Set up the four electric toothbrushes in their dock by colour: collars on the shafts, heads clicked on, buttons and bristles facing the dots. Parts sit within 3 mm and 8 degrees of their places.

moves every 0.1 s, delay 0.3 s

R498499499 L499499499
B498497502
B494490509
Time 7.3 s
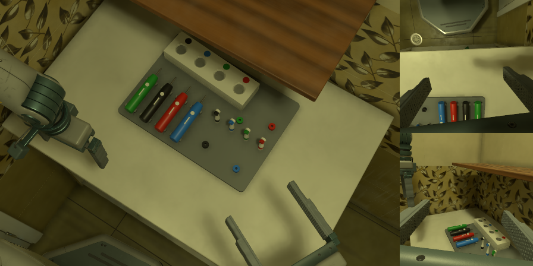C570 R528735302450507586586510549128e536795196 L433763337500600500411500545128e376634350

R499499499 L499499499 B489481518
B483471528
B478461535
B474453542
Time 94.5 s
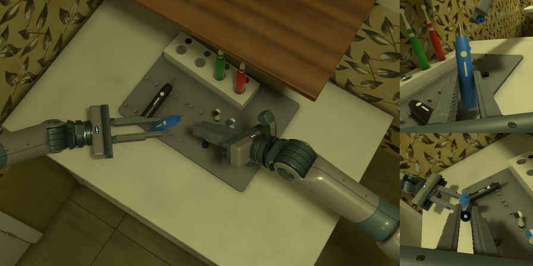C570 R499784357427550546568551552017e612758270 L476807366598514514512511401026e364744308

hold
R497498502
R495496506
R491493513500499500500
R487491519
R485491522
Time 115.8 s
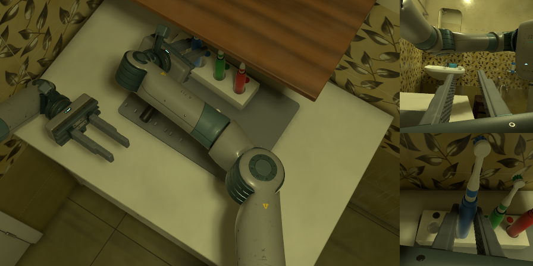C570 R501789417556563554570500429026e523751316 L455774339578481441438477425040e374741312

hold
hold
hold
hold
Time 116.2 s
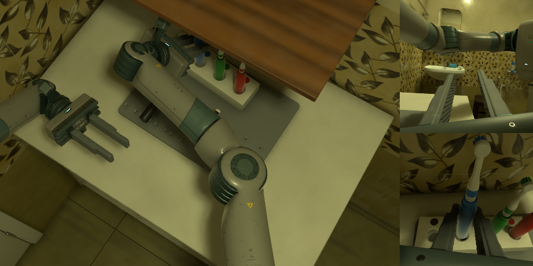C570 R502790418557563553569500427026e519750316 L455774339578481441438477425040e374741312

hold
R502498498 L502499498
hold
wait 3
R501500498
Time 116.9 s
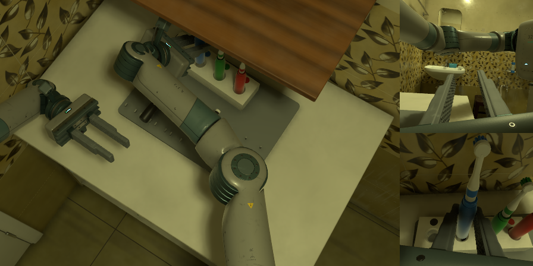C570 R503790418557563553569500427026e519750316 L456774339578481441438477425040e374741313

R502502498
R502505498500501501500
R502508498
R501511498
R501513498
R501515499
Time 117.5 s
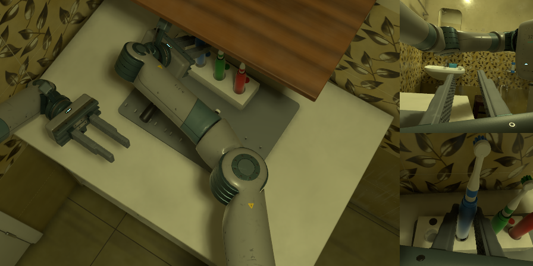C570 R503792418557563553568500427026e519751316 L456774339578481441438477425040e374741313

R501517499
R501517498
R500514498
R500509498
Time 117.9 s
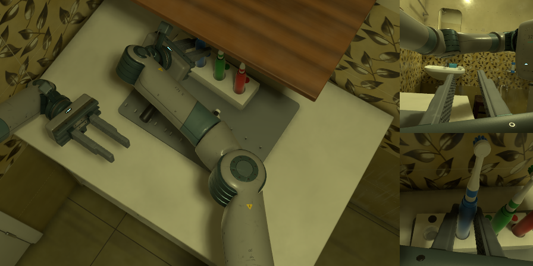C570 R503797418557563553568500427026e519754316 L456774339578481441438477425040e374741313

R500505498500500500514
hold
R501500498
hold
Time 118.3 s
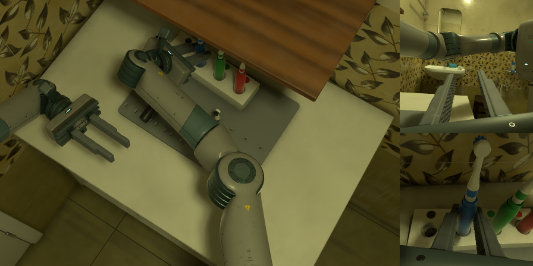C570 R503801418557563553568500427039e518756315 L456774339578481441438477425040e374741313

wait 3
R498497495
R493495491
R486492484
R481489478500499500500 L502499500501499500500
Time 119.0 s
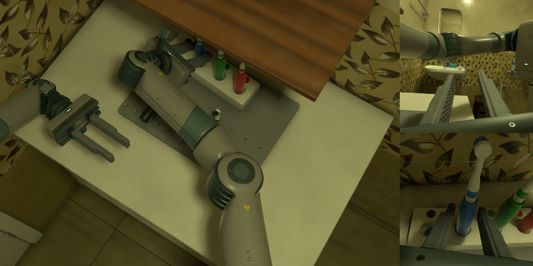C570 R503801418557563553568500427040e518756315 L456774339578481441438477425040e374741313

R480487474500498500500 L505503503502496500500
R484487474499497500500 L509507507505491500500
R490488475498495501500 L514512512507486500500
R496490477497493501495 L518516518510482500500
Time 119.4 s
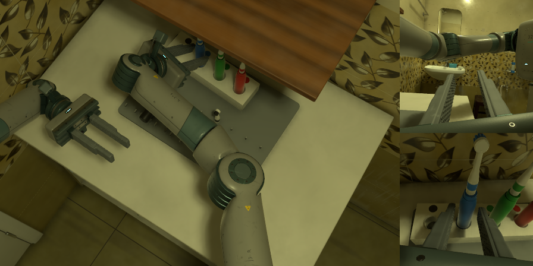C570 R498799413556563553568500427040e520757315 L456774340578481441438478425040e374741312

R501492478496491501500 L520520522512479501500
R503496479496490501500 L520522523513478503500
R505499480496490502497 L519524523513477505500
R504502480496491502500 L517525523513478506500
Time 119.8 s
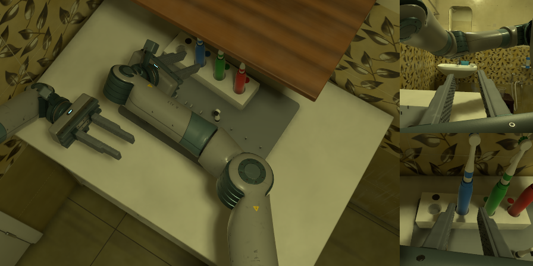C570 R494795406553564555573499432035e527758315 L460778344586485452450484415040e371741311

R505504480496491502500 L515527522513479508500
R505505481496491501500 L513528521513480510500
R505506481496490501500 L512529517513481513500
R505505481496490501500 L511530514513482515500
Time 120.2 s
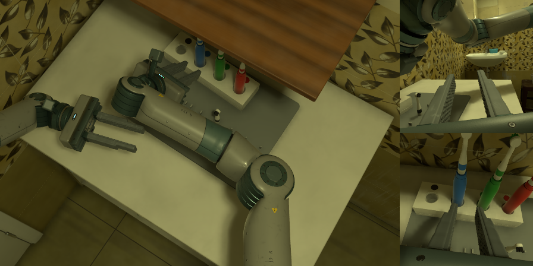C570 R495795399544568558581498441032e537760314 L467787353597496476476497403040e365740309

R504504480496490501500 L511530510512483517500
R505504480496491501500 L511530507512484518500
R504505481496491502500 L511527504511484519500
R504506481496491502500 L511524503510485519500
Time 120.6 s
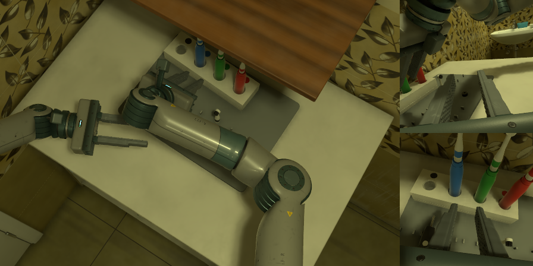C570 R497797394538571560586497450032e546762312 L470796358599510494493508401040e360738307

R505505481496490502500 L510518504509484519500
R504505480497490501500 L510513506508483518500
R505504480497490501500 L509506510506481516500
R504505480496491501500 L507500516504479514500
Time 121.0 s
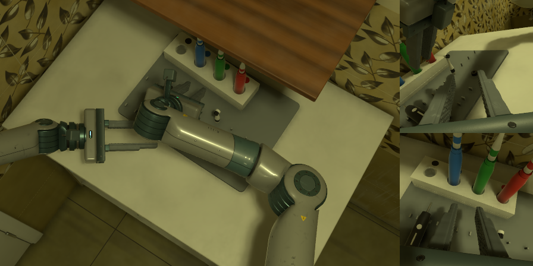C570 R498799387529574560592496460032e554763310 L474805360594531516510522403040e356735305

R504505480496491502500 L503495523502477512500
R504505481496491502500 L498493528500476510500
R504505480496490502500 L494491532497475508500e507530500
R505505480496490501500 L491491534495475507500e514518505
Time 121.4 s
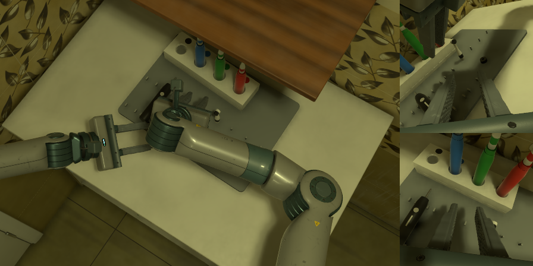C570 R499801382523576561595496469032e561765307 L477807363583543535524529407040e352744303

R505505480496490501500 L489493533493475506500e519508509
R504505480496490501500 L486496531491475505500e521501511
R504505480496490501500 L485499527489476505500e523493513
R504505480497490501500 L484500523488478505500e522487513
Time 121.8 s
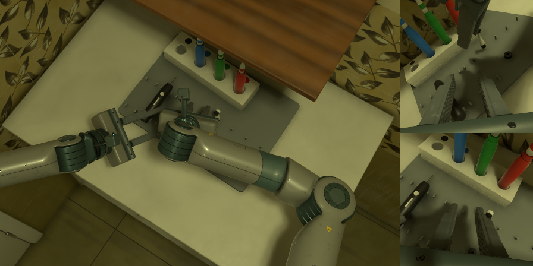C570 R501803375514579559598497482032e569766304 L475804375565553555547529417040e355751303

R504505480497491502500 L484503516485480505500e523485513
R504505480496491502500 L485505511483481504500e522483512
R504504480496491502500 L487506504481483504500e521481511
R503505479496490501500 L488508498480484503500
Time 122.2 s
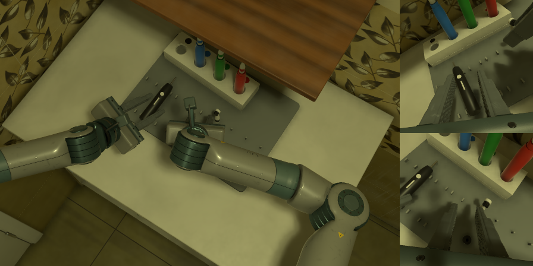C570 R502805369506582557600497493032e575766300 L470805383547564561566521428040e362749307

R504505480497491501500 L491507492479487503500
R503505482497491501500 L494507488479489502500
R503505486497493501500 L497504487483492502500
R501504490 L498502488487494501500
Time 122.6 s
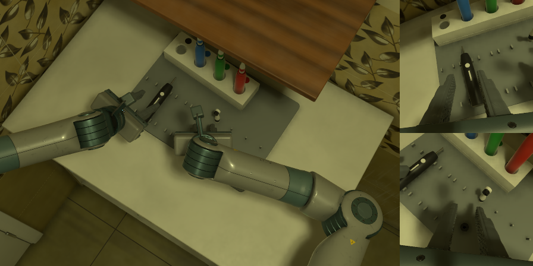C570 R503806363500584554600499502032e581767297 L467807385535576555576511436040e368743310

L499501492492497501500
hold
R499499498500499500500
hold
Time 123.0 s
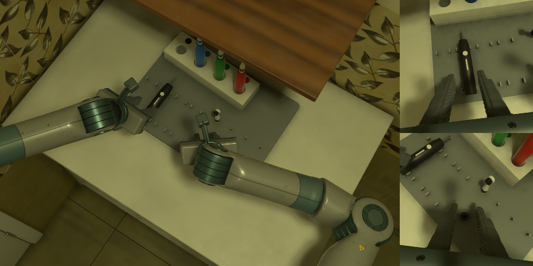C570 R504808359495585552600500509032e585767294 L465809381529586542582501443040e372741312

L500498499
R500499499
hold
hold
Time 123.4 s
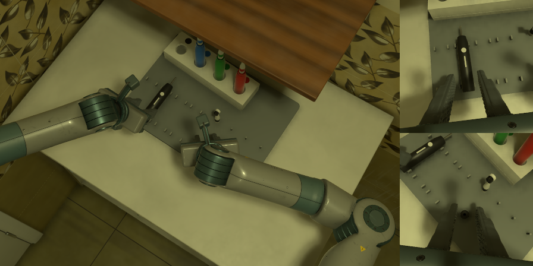C570 R504808359495585552599500510032e585767294 L465809381528587541582500443040e372740312

R499499500 L498499500
hold
hold
R499499499
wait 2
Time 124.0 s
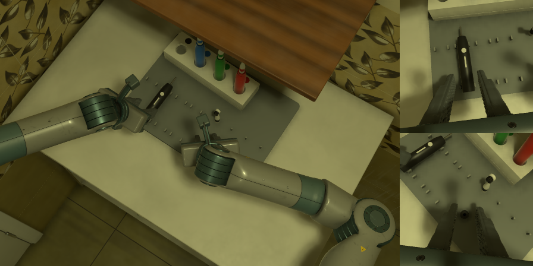C570 R504809359495585552599500510032e585767294 L465809381528587541582500443040e372740312

R499502499 L501502500
R499506500 L502506502
R499512502 L504513505
R499517503 L506519508
R499521504 L507522509
R500522504 L507521509
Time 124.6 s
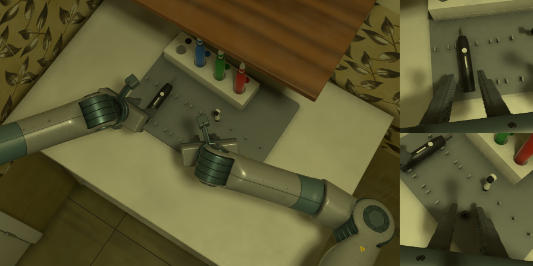C570 R504810359495585552599500510032e585768294 L466810381528587541582500443040e373741312

R500520503 L506518508
R500516502 L504515506
R499512501 L503511504
R499507501 L502506503
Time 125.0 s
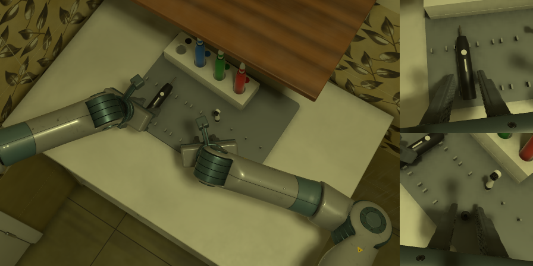C570 R503817361495585552599500510032e584771293 L468817385528587541582500443040e377746313

R499504500
hold
hold
hold
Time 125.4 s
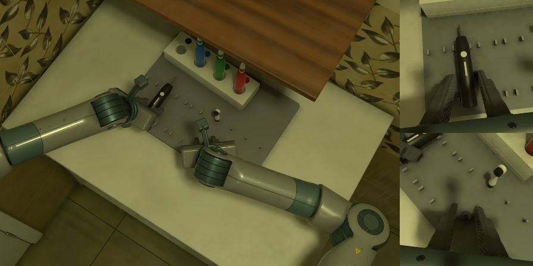C570 R503821362495585552599500510032e584773292 L469820386528587541582500443040e379748313

R500499499500500500468 L500499499501500500460
hold
hold
hold
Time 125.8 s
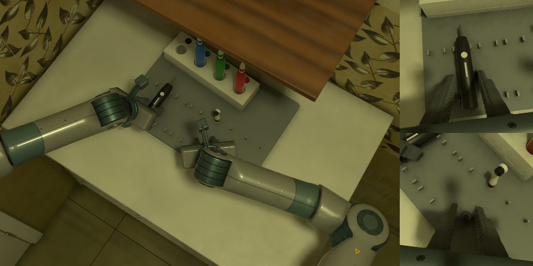C570 R503821362495585552599500510018e584773292 L469821387528587541582500443027e379748313

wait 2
R499495499 L499496498
R499491499 L499491498
R499485499 L500481499500500499500
R499479499500499501500 L500471499501501498500e497485501
R498476501501498503500 L501468499504505496500
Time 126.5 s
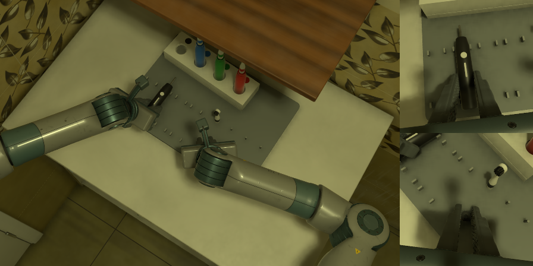C570 R503821362494585552599500510017e584773292 L469820386528587541582501443026e379748313

R497476502502496506500 L502471498507508493500
R496477504503494509500 L503481497509512490500
R495478505504493511500 L503488497511514487500
R495479506505492512500 L504494497512516486500
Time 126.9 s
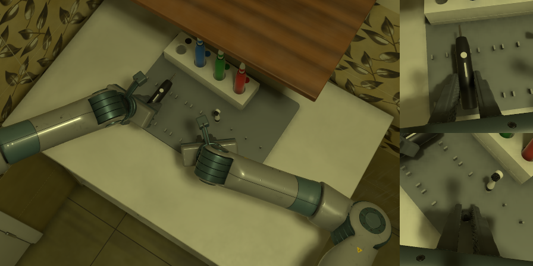C570 R503815362492585552599502511017e585770293 L469813386531585542581500441026e375744313

R495479505505491513500 L504497496513517486500
R495479505505491513500 L504496496514517486500
R495479505505491513500 L504496494514517486500
R495479505505491513500 L503496494514517486500
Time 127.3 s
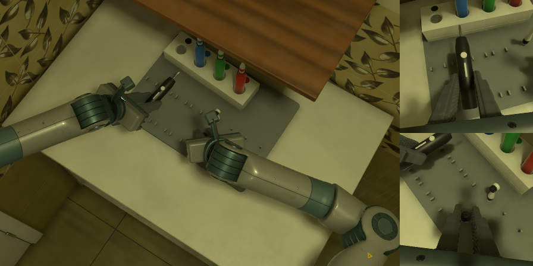C570 R502808364479581554597513519017e591769288 L471809386549575545570497429026e365749308

R495479505504491513500 L503496494513517485500
R495479505504491513500 L502496495513516486500
R496479504504491512500 L503496495513516486500e496553481
R496479504505492512500 L502496495514515486500e503566478
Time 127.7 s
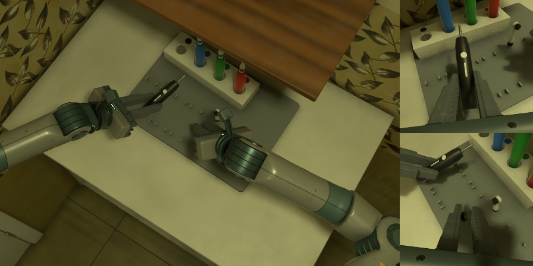C570 R500801366460573555591527531017e597768283 L472808384570557543553499415026e358757304

R496478504505492512500 L502496494514516486500e511572476
R496478504505492513500 L501495493514516485500
R496478504505491513500 L501495492514517485500
R496478504505491513500 L501495492514516486500
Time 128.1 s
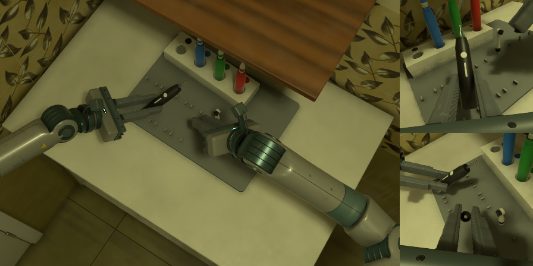C570 R499795367447565554585536540017e601768279 L473808383583542537539504408026e357774297

R497479504504492512500 L501495492513515486500
R497482503504494510500 L500495493511512489500
R497487502503495507500 L500496494508509491500
R498492500 L500497496505506495500
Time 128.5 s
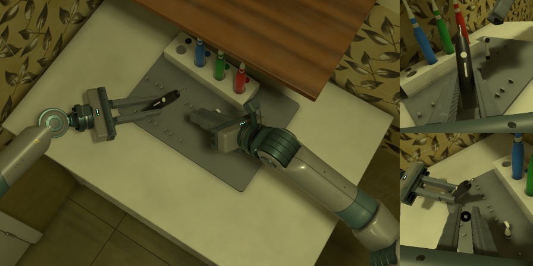C570 R498788369432553551573545551017e603769276 L474806381595521524521514403026e365791292

L500498498503503497500
L500498498
hold
hold
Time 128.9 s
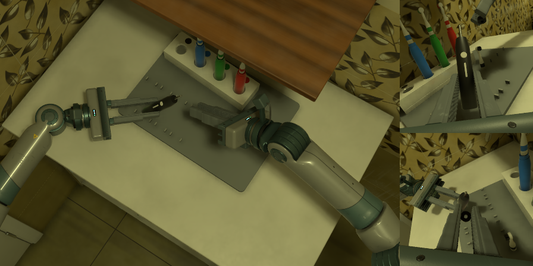C570 R497785370427547549568548555017e604769276 L474806380598513517514519403026e370795292

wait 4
R498499498
hold
hold
hold
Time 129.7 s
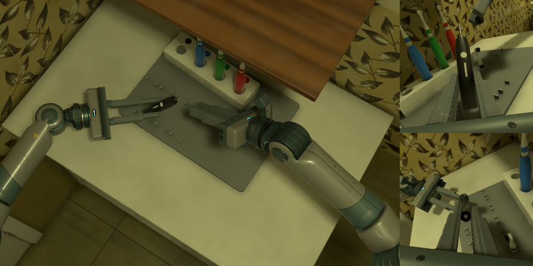C570 R497785370427547549568548555017e604769276 L474806380598512517514520403026e370795291

hold
R497497502
R495495506499501501500
R491491513
R487489518499502501500
R485489520499502501500
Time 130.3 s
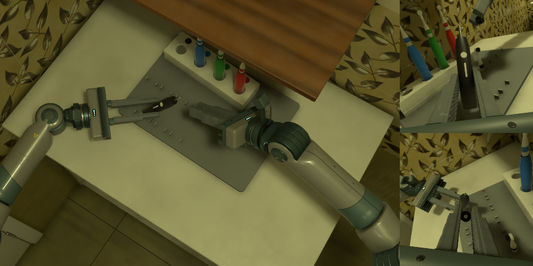C570 R496784370427547549568549555017e603769276 L474806380598512517514520403026e370795291

R485491518
R488495513
R490498508
R492502504
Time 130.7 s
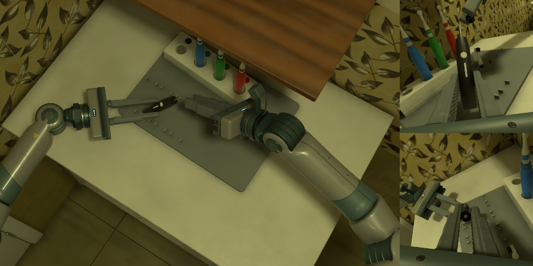C570 R492781377427547550568550553017e598769282 L474806380598512517514520403026e370795292

R492504502
R493506500
R493506500
R494505499
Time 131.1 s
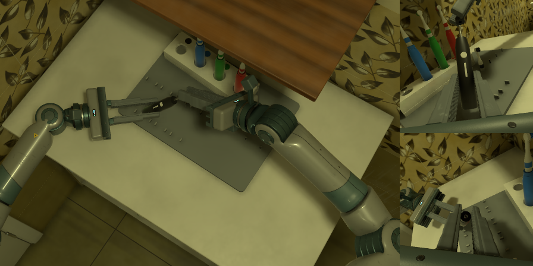C570 R490782379427547550568551553017e595769285 L474806380598512517514520403026e370795291

R495504499
hold
hold
hold
